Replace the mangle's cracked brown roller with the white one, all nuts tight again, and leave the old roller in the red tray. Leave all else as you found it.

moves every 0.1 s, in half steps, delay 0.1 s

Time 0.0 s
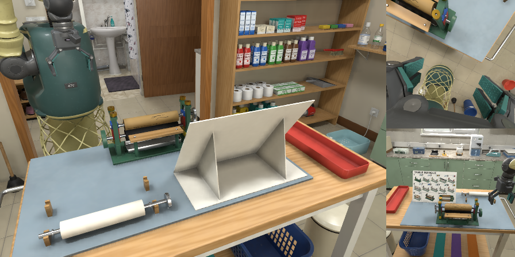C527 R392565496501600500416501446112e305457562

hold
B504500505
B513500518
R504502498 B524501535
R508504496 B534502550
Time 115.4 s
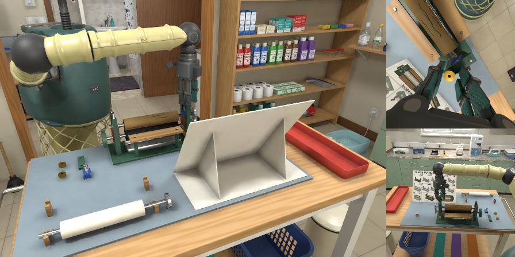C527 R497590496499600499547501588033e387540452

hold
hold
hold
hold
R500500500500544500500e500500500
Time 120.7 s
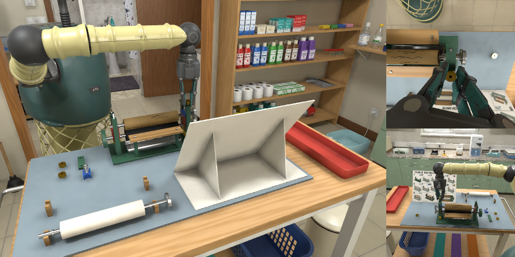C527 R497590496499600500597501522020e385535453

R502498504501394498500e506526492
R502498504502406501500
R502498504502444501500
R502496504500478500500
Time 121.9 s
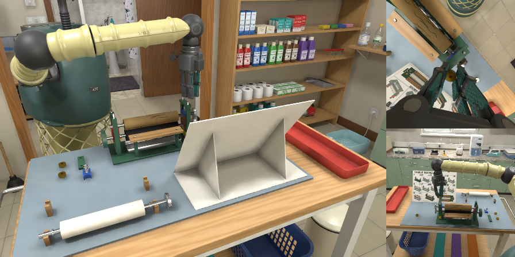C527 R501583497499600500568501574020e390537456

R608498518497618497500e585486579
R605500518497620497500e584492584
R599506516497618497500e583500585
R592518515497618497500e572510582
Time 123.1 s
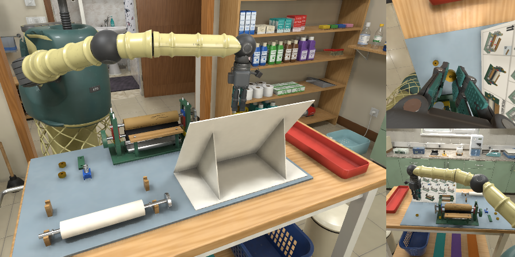C527 R548603505500600501487501401019e428543496

R498588499498602499500
R500592497500598497500
R500582500500580497500e507522498
R499562502500558500500e507526498
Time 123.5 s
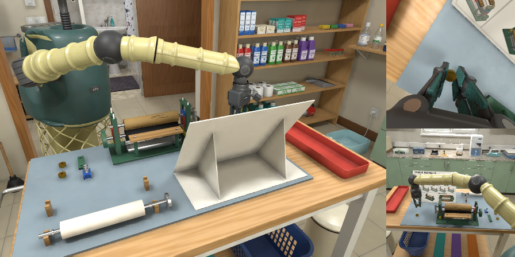C527 R548625505501600500418501442019e430546499

R499544502500532500500
R499534502500512500522
R499518502
hold
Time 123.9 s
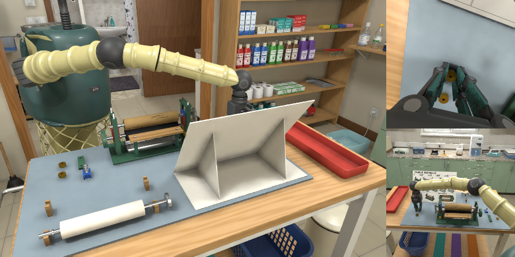C527 R548633505501600500408500460022e431549499

hold
hold
hold
R500466500
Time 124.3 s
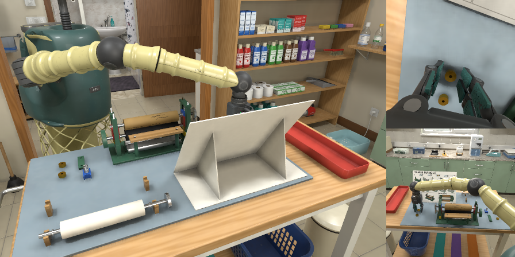C527 R548634505501600500408501460042e431549499

R500430500
R500400500
R499390502e489456509
R500380500e488456511
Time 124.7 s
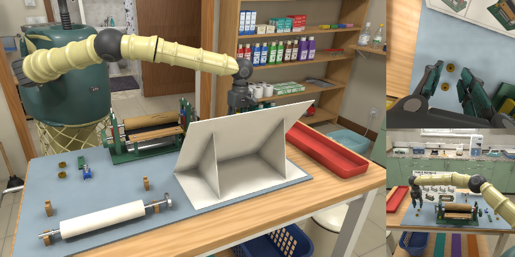C527 R548618505501600500408501460042e429542500

R496376499500500500503e487452512
R474378499e470436498
R447390497500500500496e448418478
R413418495e419406453
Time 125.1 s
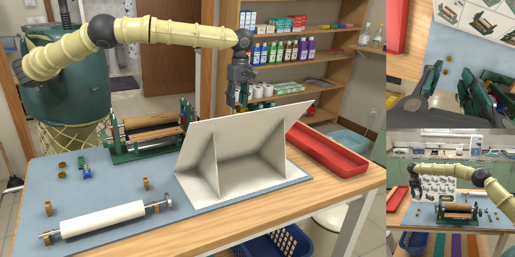C527 R544592505501600500408501460045e425531501

R389446495e399406436
R375472497e390416431
R369490497e388428434
R368500496e388440440
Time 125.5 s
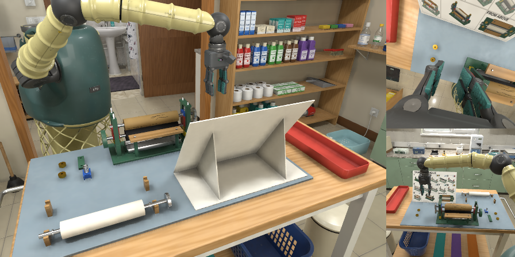C527 R517582503502600499408501460040e399507485

R375502497e396452449
R400514497e423472461
R433524499e452488473
R469524500e482500485
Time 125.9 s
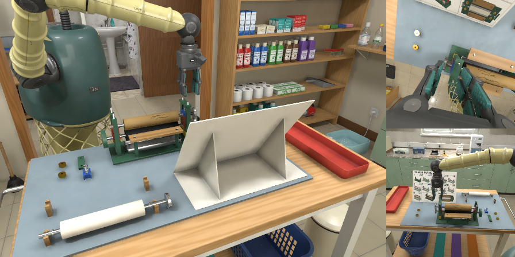C527 R496584502502600499408502460040e381499476

R490514499
hold
R500502500
hold
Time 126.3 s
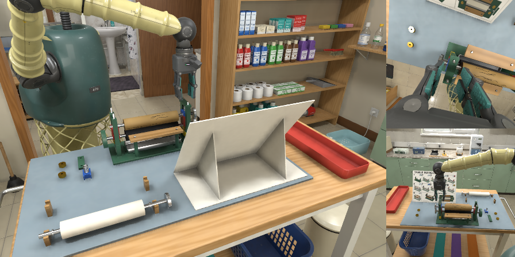C527 R495586502501600500408501460040e381500475

hold
hold
R502514501500500500496
R502530501
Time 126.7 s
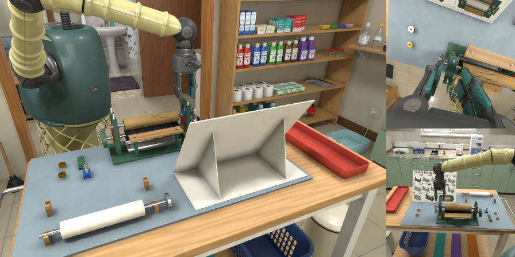C527 R495587502501600500408501460040e381500475

R500534500
R500526500500502500500
R500514500
hold
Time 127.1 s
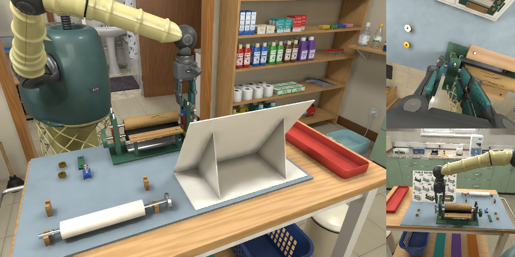C527 R495593502501600500408501461036e382501475

hold
R497498500500500500476
hold
R500500500
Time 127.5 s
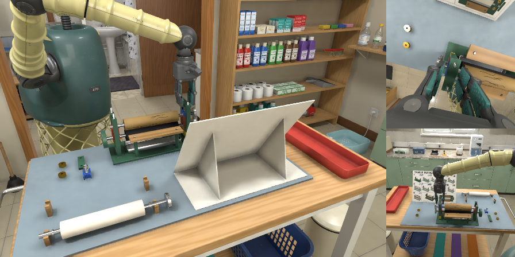C527 R495593502501600500408501461028e382501475

hold
hold
hold
R500482500e497498497
R503462503e496494502
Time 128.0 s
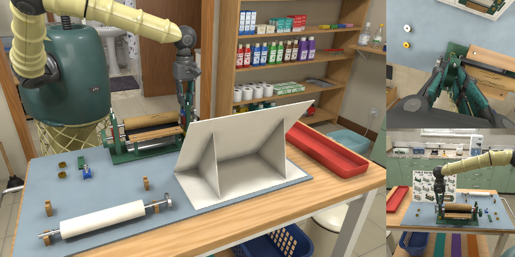C527 R495593502501600500408501461021e382501475

R515452504
R535458511
R573472522500500500500
R603492529e589532549
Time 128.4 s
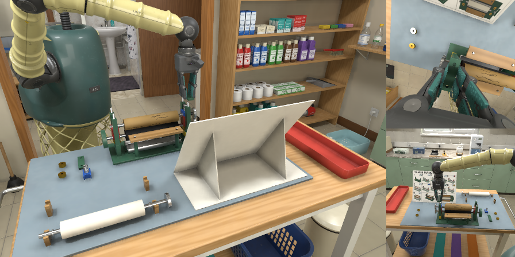C527 R500584503501600500408501461021e387501480

R614518533e601550551
R605542531e596558547
R579572524e578558532
R552602515e558558515
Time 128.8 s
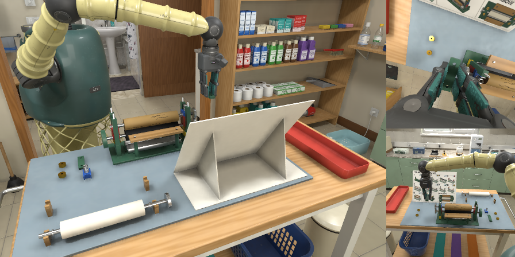C527 R522589510500600500408500461021e407513490

R526620506e538554498
R509622502e526550491
R500618500e522548487
R499610502e520548488
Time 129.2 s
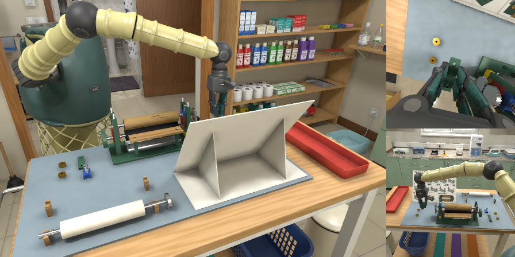C527 R528611512500600500408500461021e414522490

R497586500e515538492
R497558500e511524496
R499538502e507516498
R499530502500500500520e507514498
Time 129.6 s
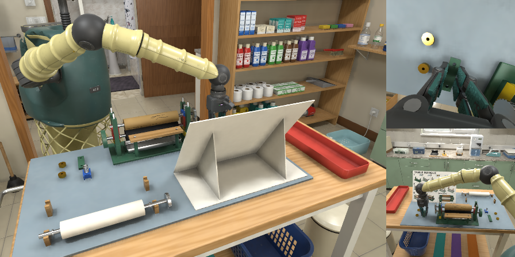C527 R527631512501600500408501461021e418531488

R500518500
hold
R500500500
hold
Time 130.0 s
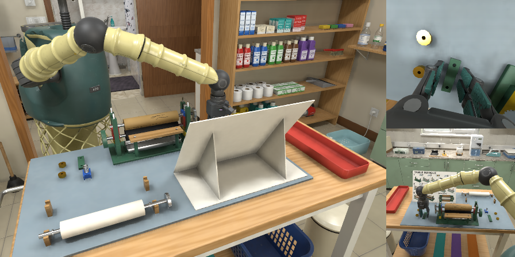C527 R527634512500600500408500461042e418532488

R500500500
hold
hold
R500468500
R500434500
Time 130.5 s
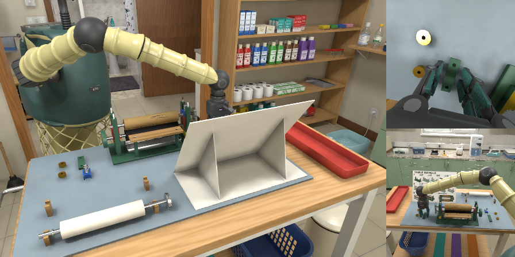C527 R527634512500600500408500461042e418531488

R500404500e479460503
R499394502500500500497e478458505
R500386500e478452510
R498378499e477450512
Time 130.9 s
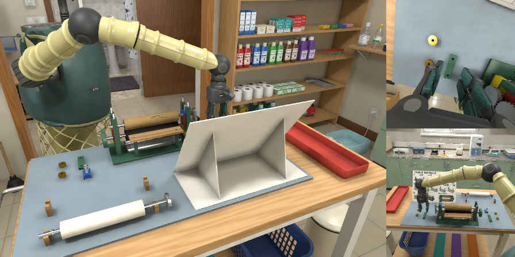C527 R527613512501600500408501461039e413521489

R487376497e469448508
R468384491e457446498
R437408481e433440477
R408436475500500500503e413440461
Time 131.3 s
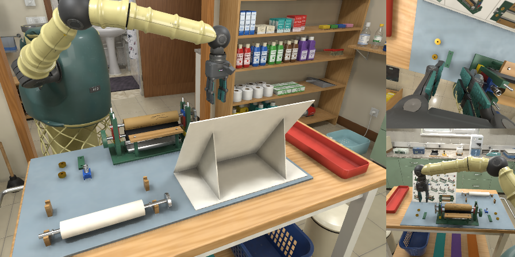C527 R524591511501600500408501460039e407512490

R388468469500500500503e400446448
R385492469502500501495e402460446
R410514477e425476455
R442524485500500503500e456494471
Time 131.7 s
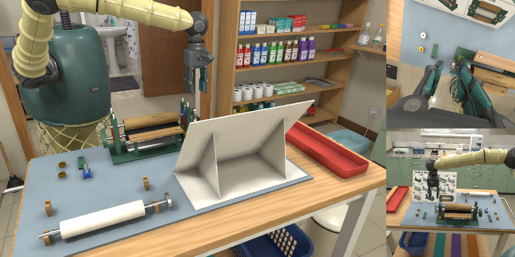C527 R503582504502600500408502460036e387500479

R472524492
R491514498
R500506500
hold
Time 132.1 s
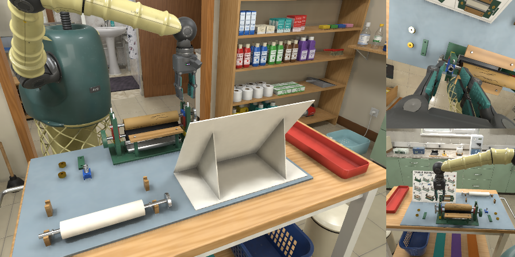C527 R495586502501600500408501460036e381500475

hold
R499500502
hold
hold
R500524500500500500494
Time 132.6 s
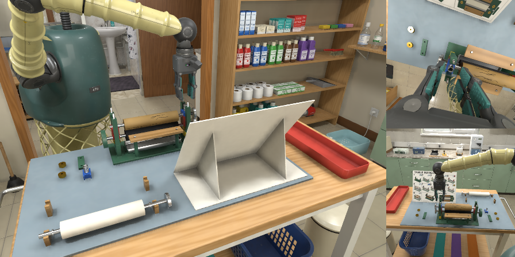C527 R495586502501600500408501460036e381500475

R499550502
R499560502e513520490
R500552500e512520489
R500544500e509516492
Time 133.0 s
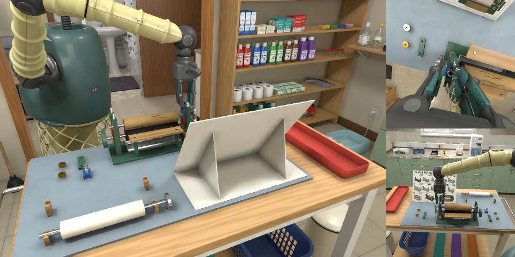C527 R495596502501600500408500460030e384503474

R499534502e508512496
R499520502
hold
R500498500
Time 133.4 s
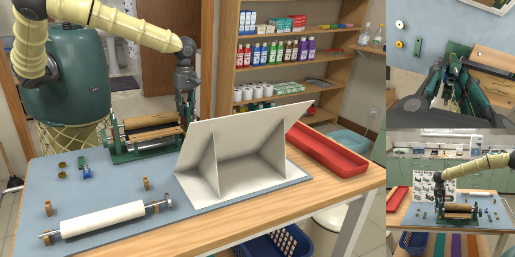C527 R495602502501600500408500460030e385505473

R502498501500500500485
R502500501
hold
hold
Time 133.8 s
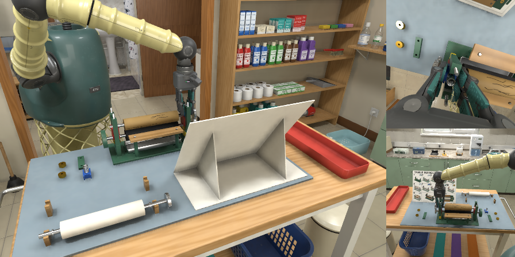C527 R495602502501600500408500460025e385505473

hold
hold
R500480500
R500460500
R499448502e486484504
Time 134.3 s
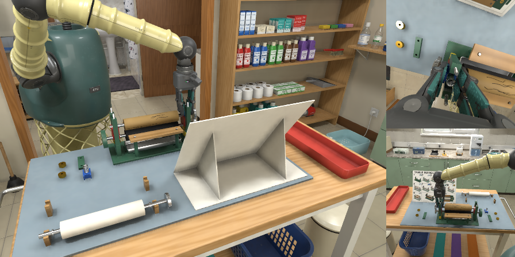C527 R495600502501600500408501460024e384503474

R499448502e487486503
R500450500e489486504
R504452501
R519456495
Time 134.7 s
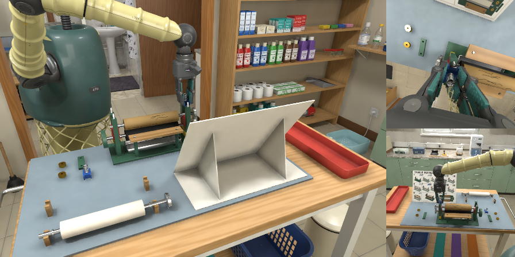C527 R495589502501600500408501460024e381500475

R542460488
R577476476e556526521
R608492468e585548527
R622516464e599564534
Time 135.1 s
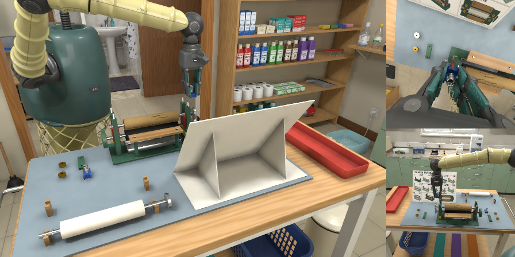C527 R506581499500600500408500460024e393505480

R618534466e600574537
R594564472e585578527
R566596480e564574514
R539618488e540564499
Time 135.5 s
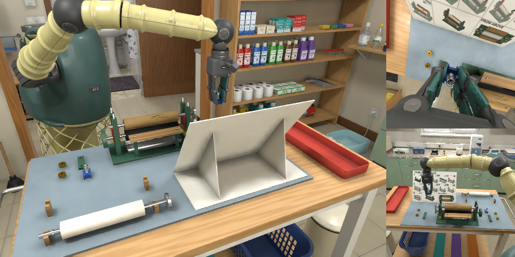C527 R529591492500600501408500460024e411522486

R516628493e523556488
R503626500e517552483
R499618502e513548485
R499592502e510540488
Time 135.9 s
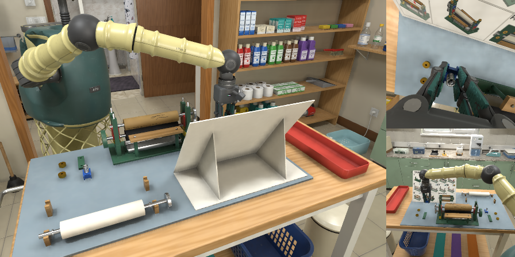C527 R533615491500600500408500461024e415531485

R499564502
R497544500
R499532502498500499517
R500518500
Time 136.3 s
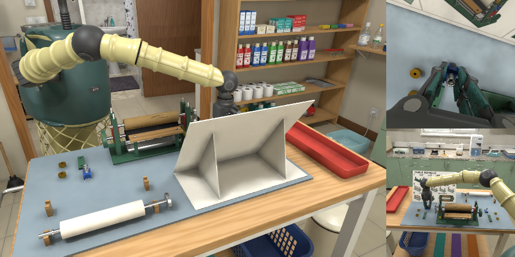C527 R533631491501600500408501461024e418538483

R500506500
hold
hold
hold
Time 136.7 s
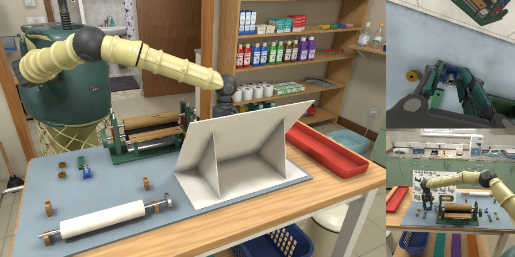C527 R533633491501600499408501461042e418539483

R500466500
R500428500500502500506
R499394502500516500500e484452510
R500382503500532500511e484448516
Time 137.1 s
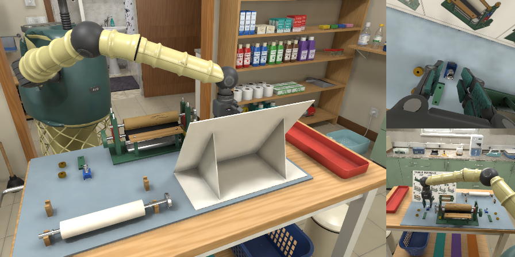C527 R532620491501600499406501465048e416532484

R501372498500544500500e485442524
R494370500500550500507e484438528
R473372501500558500500e466424521
R448384500500566500503e448414512
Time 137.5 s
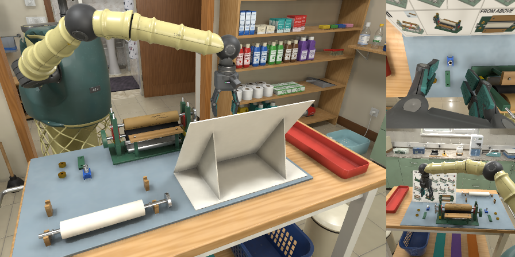C527 R530592491501600499400501502061e410518489

R415416499500566500500e420406496
R385450500502562501500e398402485
R368478501502558501500e388408481
R362492502500556503503e387418486
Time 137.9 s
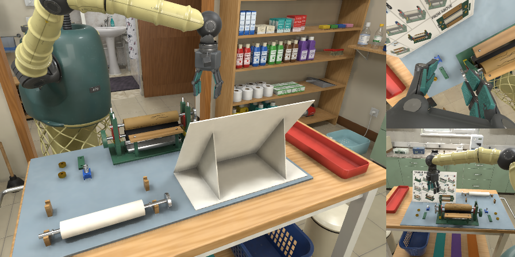C527 R508579491501600499412502547065e390497487

R362500502500552503500e389426493
R365504502502552501500e389432501
R365512502502556501500e394438511
R372524503500558503500e408446517
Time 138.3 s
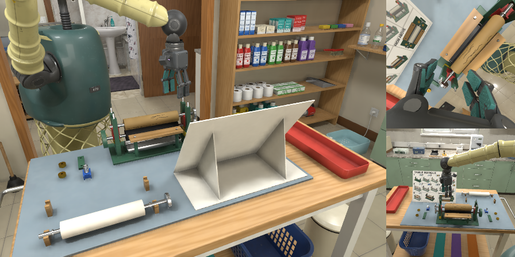C527 R479581491501600499437501578068e366482486

R417548503500548503500e454470514
R465566502500534503505e505486525
R493556499500518503500e525490532
R499524502e518490525
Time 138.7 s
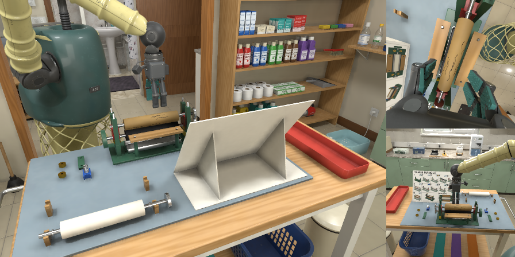C527 R468592490500600499461501592073e362477491

R497504503500500500497e507494514
hold
R501502498
hold
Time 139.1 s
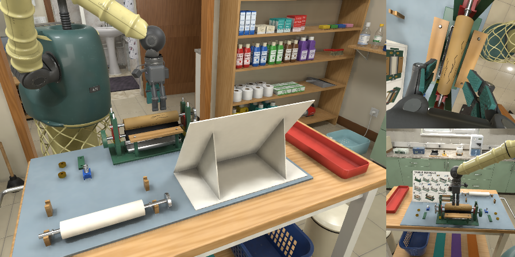C527 R468592490500600499461501592070e363476493

hold
hold
hold
hold
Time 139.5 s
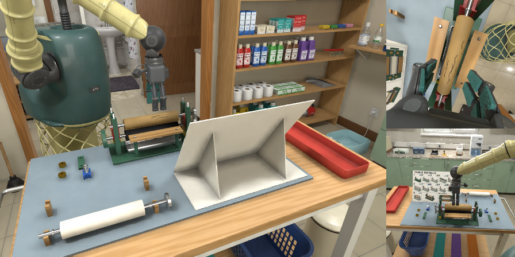C527 R468592491500600499461501592070e363476493

hold
R500524500500500500503
R503550500500500500495e528508508
R504558501e532508511
R503548503500500500492e531504516
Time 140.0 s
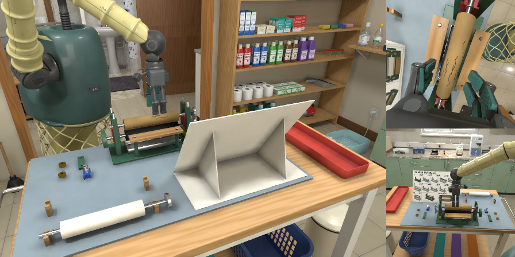C527 R468597490500600499461501592070e366477494

R499540502e524504512
R497534500
R498522499
hold
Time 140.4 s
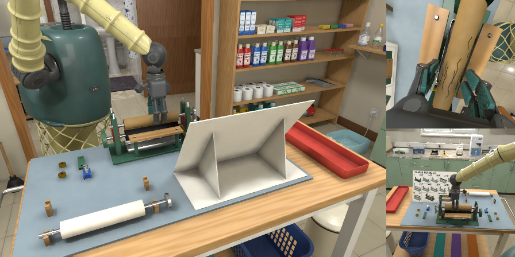C527 R468607491499600499461500592062e372479496

hold
R500498503500500500468
hold
hold
